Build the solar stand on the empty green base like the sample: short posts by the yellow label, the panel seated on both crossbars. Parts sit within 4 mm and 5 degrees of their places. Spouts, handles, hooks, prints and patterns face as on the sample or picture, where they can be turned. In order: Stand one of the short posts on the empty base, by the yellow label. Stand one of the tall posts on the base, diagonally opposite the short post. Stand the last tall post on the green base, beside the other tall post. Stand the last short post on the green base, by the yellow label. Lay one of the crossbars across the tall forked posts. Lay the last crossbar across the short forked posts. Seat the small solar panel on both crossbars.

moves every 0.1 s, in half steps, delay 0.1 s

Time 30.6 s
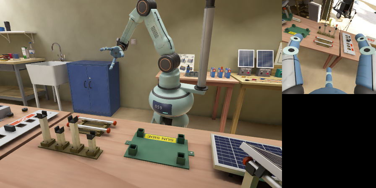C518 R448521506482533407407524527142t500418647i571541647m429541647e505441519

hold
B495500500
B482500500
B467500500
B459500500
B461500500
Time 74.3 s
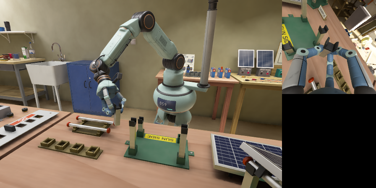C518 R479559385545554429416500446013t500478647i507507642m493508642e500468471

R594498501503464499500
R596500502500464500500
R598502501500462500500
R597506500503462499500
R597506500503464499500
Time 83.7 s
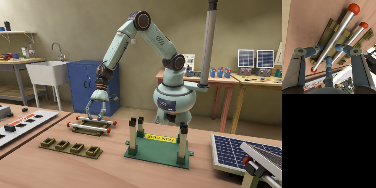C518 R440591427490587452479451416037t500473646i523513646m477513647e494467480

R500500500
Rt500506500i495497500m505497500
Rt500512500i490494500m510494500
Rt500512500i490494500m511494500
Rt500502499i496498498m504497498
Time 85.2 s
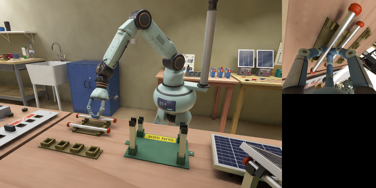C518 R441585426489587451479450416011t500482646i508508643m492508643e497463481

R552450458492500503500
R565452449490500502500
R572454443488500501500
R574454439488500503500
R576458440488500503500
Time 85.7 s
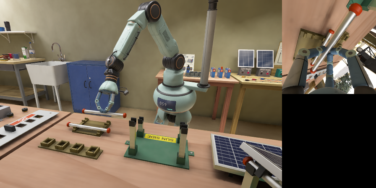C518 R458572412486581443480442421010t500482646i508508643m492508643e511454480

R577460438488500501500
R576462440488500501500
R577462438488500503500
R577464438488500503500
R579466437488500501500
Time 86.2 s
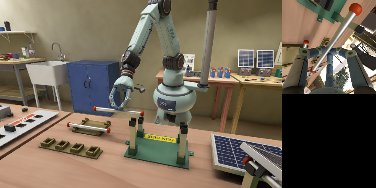C518 R479562395484574435482433428010t500482646i508508643m492508643e523448479

R579466437488500501500
R579470439488500501500
R576474440488500501500
R573476441488498501500
R572480443490498502500
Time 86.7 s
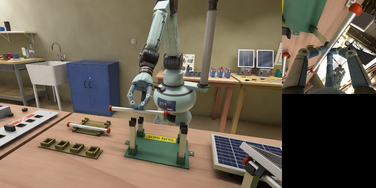C518 R500553378482567428483426435010t500482646i508508643m492508643e533446477

R571484447490500502500
R559494452490500502500
R548504463
R528516478
R510520492498500499500
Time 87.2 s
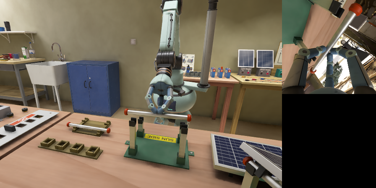C518 R514553367481562424485422440010t500482646i508508643m492508643e537448471

R501516498
hold
hold
R499500502
hold
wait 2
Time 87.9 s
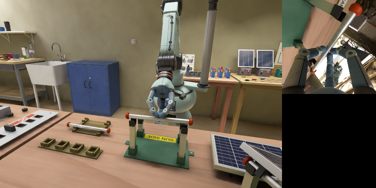C518 R514555367481562424484421440010t500482646i508508643m492508643e537449469

R501500498499500502500
R501502498500500504500
R503506499500500504500
R503508499
R501510498499500502500
R501512498
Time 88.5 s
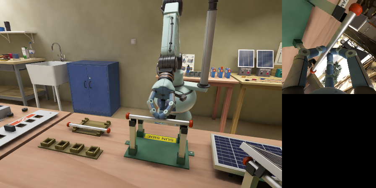C518 R514556367479561424486421440010t500482646i508508643m492508643e537451468

R501512498
R500510500
R500510500
R500512500i498494498
R500510500
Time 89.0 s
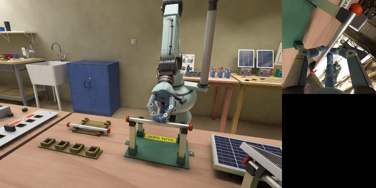C518 R514560366479561423487421440010t500482646i508508643m492508643e537452466

hold
hold
hold
Rt500505498i499497499m501497499
Rt500500499i499500500m500499500
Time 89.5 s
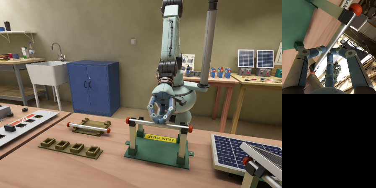C518 R514560366479561423487421441011t500482646i508508643m492508643e537453465

Rt500498500i502501500m498501500
Rt500496500i504502500m496502500
Rt500490500i512506501m488506501
Ri513505502m487506502
Rt500495501i511504503m489504503
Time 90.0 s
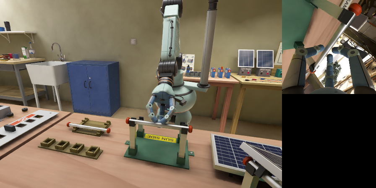C518 R514560366479561423487421441030t500473646i517512644m483512644e537452465

Ri507502502m493502502
hold
R501498503
R502492510
R506484520
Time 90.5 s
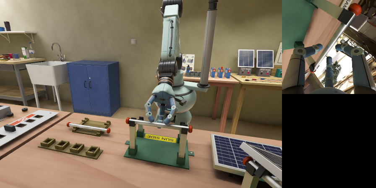C518 R514560367479561423487421441040t500472647i524514646m476514646e537452466

R505478531t500503499i498498499m502498499
R497478536502500501500t500506498i494496498m506496498
R475486544504500500500t500502500i499499500m502499500
R449494554508500497500t500504499i495497499m505497499
R429502558511502496500t500498501i502501502m497501502
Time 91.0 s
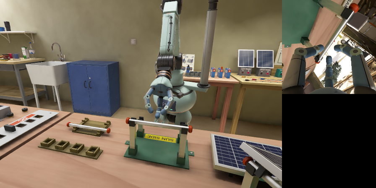C518 R510555378480563425486423438031t500476646i520512645m480512645e536446475

R419508555512502497500
R419510551512500499500i503502501
R421512547510500498500m499501500
R422514545511500496500
R423514544512500497500
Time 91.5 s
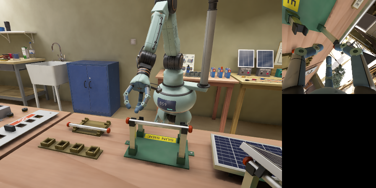C518 R489559392482571432484430431036t500474646i523513646m477513647e528446480

R420516545512500499500
R416518543512500499500
R411520545512500497500
R410522547512500497500
R408524546512502497500
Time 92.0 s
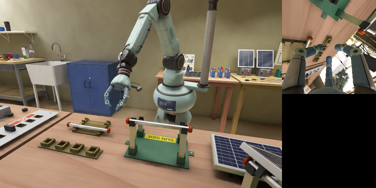C518 R466564405485579440482438423036t500474646i523513646m477513647e517449481

R412526543512500497500
R410530542512500497500
R408534541512500497500
R420534531511500496500
R434536520508500497500
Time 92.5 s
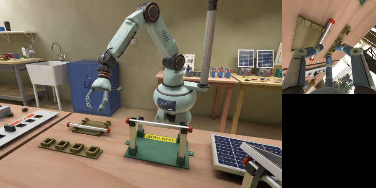C518 R442573416488585449480448417036t500474646i523513646m477513647e503459480

R455536508504500500500
R478532494
R493522490
R499510493
R499502497
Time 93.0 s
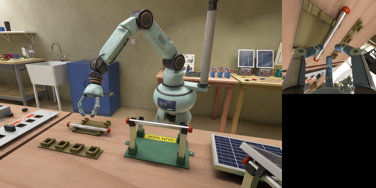C518 R436580415489586451480450416036t500474646i523513646m477513647e497465478

hold
hold
hold
R503518495
R502536486501502498500
R500544480
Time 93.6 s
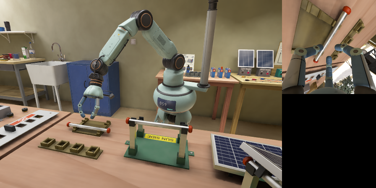C518 R436583414489587451479450416036t500474646i523513646m477513647e496468477

R499544478
R498536481
R498524486
R499512493
hold
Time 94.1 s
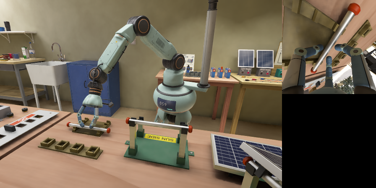C518 R436592410489587451479450416036t500474646i523513646m477513647e493474473

hold
Rt500506500i495497500m505497500
Rt500512500i490494500m510494500
Rt500512500i490494500m510494500
Rt500503499i496498498m504498498
Rt500504497i495496496m506496496
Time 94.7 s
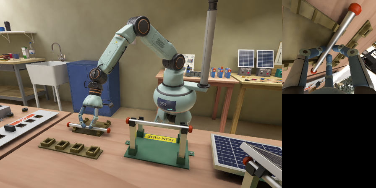C518 R436591410489587451479450416020t500482648i515510647m485510647e493474473

Rt500508495i491494494m509493494
Rm509494495
Rt500510496i493494496m508494496
Ri494494497
hold
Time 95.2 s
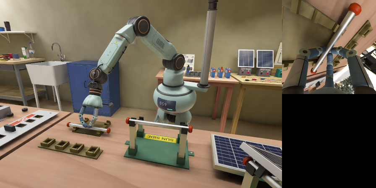C518 R436591410489587451479450416011t500483646i509508643m492508644e493474473

Ri496494497m503494497
R498498499
R498484499
R502468501
R519460511
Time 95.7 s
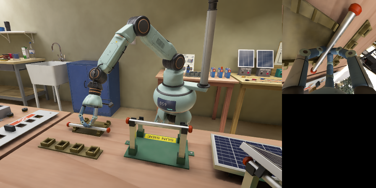C518 R436589410489587451479450416010t500483646i508508644m493508643e494472474

R538456522499500502500
R562456528497500503500
R581460529495500502500
R593464523496500500500
R597466514496500500500
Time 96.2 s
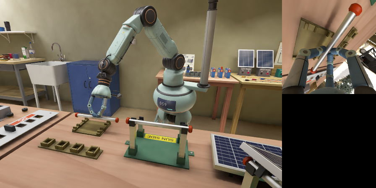C518 R451578416487585449479447418010t500483646i508508644m493508643e507457480

R600468507496500500500
R602472499496500500500
R601476491496500500500
R600478484496500500500
R600480478496498500500
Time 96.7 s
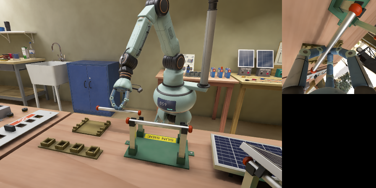C518 R477570416485582445479443421010t500483646i508508644m493508643e523445484

R598482473496498500500
R592484468494500499500
R585488464494500499500
R578492463496500500500
R574492464496500500500
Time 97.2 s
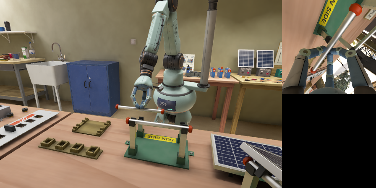C518 R502565407484579441480439423010t500483646i508508644m493508643e534442485

R569496461496500500500
R564500461496500500500
R557508462
R544514467496500498500
R527520479
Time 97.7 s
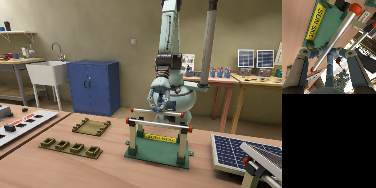C518 R519565397483577439481437425010t500483646i508508644m493508643e539443479

R510522492
R503516499
R500508500
hold
hold
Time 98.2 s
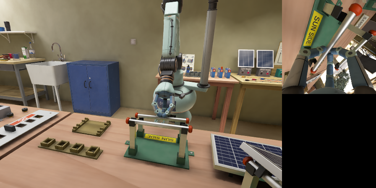C518 R521569395484577438480436426010t500483646i508508644m493508643e538445476

hold
R500500500499500502500
R500504500500498504500
R502508501500498504500
R503510499
R503510499499500502500
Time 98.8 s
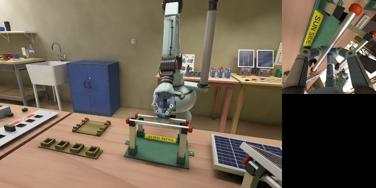C518 R521571395482576438483435426010t500483646i508508644m493508643e538446474

R500510500
R500512500
R500512500
R500510500
R500510500
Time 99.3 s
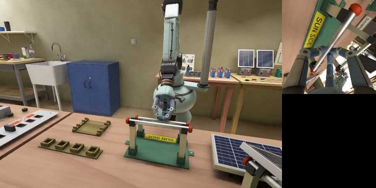C518 R521574395482576437483435426010t500483646i508508644m493508643e538448472

R500508500
R500504500
hold
hold
hold
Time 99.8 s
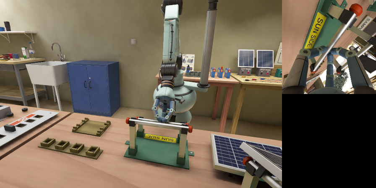C518 R521575395482576437483435426010t500484646i508509644m493509643e538448471

Rt500508496m504493497
hold
hold
hold
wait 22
Rt500506498i496494497m504494497
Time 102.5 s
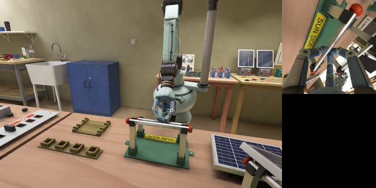C518 R521575395482576437483435426010t500484646i508509644m493509644e538448471

Rt500503499i499498499m502498499
Rt500499500i501500500m499500500
Rt500497500i503501500m497501500
Rt500495500i505502500m495502500
Rt500488500i514506502m486506502
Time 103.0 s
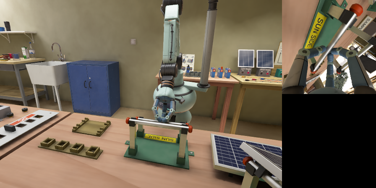C518 R521575395482576437483435426016t500480646i510510643m491510643e538448471

Rt500491500i514505502m486505502
Ri510503502m489503502
Ri505501501
Rm497500501
R501498503t500500501i502500501
R502488510
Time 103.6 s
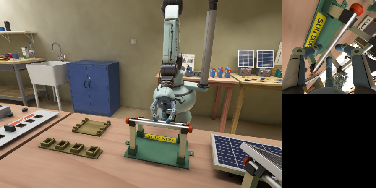C518 R521575395482576437483435426040t500471646i524515646m476514646e538448471

R506476520t500496500i505502500m495502500
R512466526t500493500i506503500m494504500
R520460524498498499500
R538456509494494499500t500497500
R560458490490490502500
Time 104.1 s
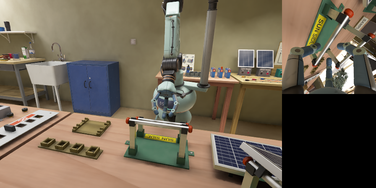C518 R525567401483575436484434427053t500465647i530517646m470517646e541442481

R582464476487488500500m499500500
R591472469485486500500
R596482469485486500500
R600490474485486500500
R601498481482486501500
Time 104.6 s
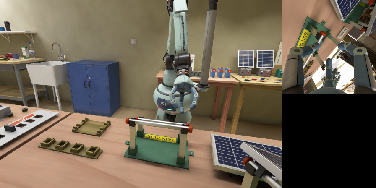C518 R548559394490566426492425434055t500465647i530518646m469518646e548441481

R603502488482486501500
R604508495483484499500
R603514501485484500500
R598524508485486500500
R594532510483486499500
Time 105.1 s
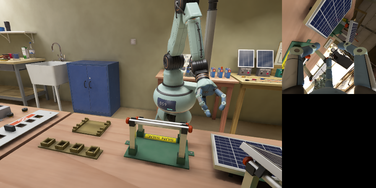C518 R576560392500554416500416446055t500465647i530518646m469518646e560447471

R582544509485486500500
R562554504489488499500
R535550496494494499500
R514538489496498500500
R502522490
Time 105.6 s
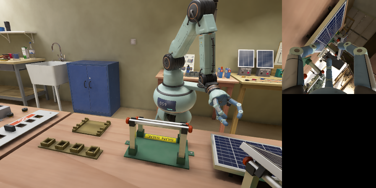C518 R593572392508545411505411455055t500465647i530518646m469518646e572460457

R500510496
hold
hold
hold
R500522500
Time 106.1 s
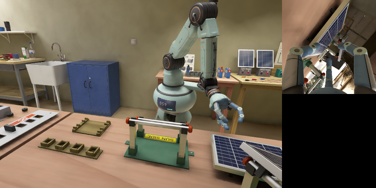C518 R593574391508545411505411456055t500465647i530518646m469518646e573461456

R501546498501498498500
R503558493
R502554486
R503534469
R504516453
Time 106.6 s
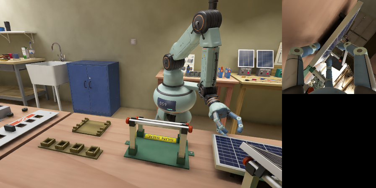C518 R594586388509545411504411455055t500465647i530518646m469518646e575472447

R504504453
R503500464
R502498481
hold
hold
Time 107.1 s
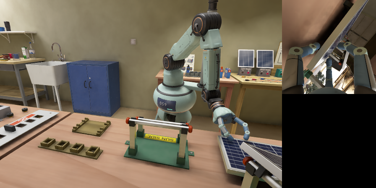C518 R595587380509545411504411455055t500464647i530518646m469518646e574474446

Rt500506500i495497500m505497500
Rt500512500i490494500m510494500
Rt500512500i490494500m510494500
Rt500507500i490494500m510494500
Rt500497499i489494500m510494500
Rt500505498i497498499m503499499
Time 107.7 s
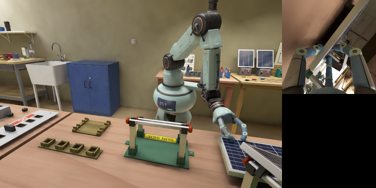C518 R594587380509545411504411455030t500474647i519511647m481511647e574474446

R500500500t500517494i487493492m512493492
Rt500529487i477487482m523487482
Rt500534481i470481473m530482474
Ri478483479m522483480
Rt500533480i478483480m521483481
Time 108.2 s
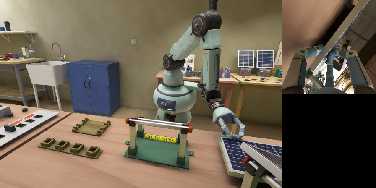C518 R594587380509545411504410456012t500477646i505508640m495508639e574474445

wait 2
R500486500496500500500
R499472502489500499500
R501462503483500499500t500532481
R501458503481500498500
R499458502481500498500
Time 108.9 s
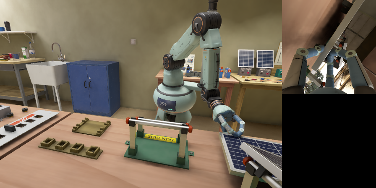C518 R595581380509536407503407464010t500479646i505507640m495508640e575472447

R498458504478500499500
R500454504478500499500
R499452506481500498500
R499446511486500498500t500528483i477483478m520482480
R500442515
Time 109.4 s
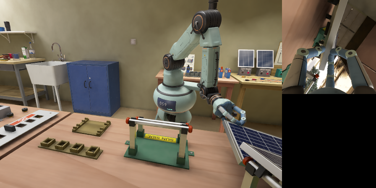C518 R594568381510521403502402479010t500481645i506507641m497509640e574469449

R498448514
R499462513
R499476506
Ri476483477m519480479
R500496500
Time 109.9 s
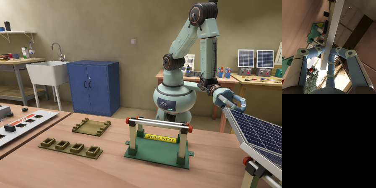C518 R594558385510520402502402481010t500481644i507507642m497510640e572461455

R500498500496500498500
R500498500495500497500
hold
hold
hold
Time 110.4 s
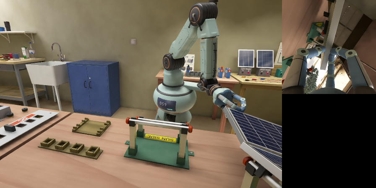C518 R594558384510518402502402482010t500481644i507507642m498510640e572462455

R503502512
R503508521496500498500t500527484m519479478
R500512520496500494500
R494518513498500490500
R490520507498500490500
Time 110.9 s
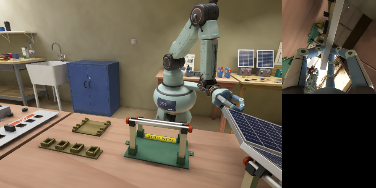C518 R594560388510518402499402482010t500481644i507507642m498510640e574464453

R491518505496500489500
R492518503496500489500
R490518502498500490500
R490518502498500490500
R489518504496500489500
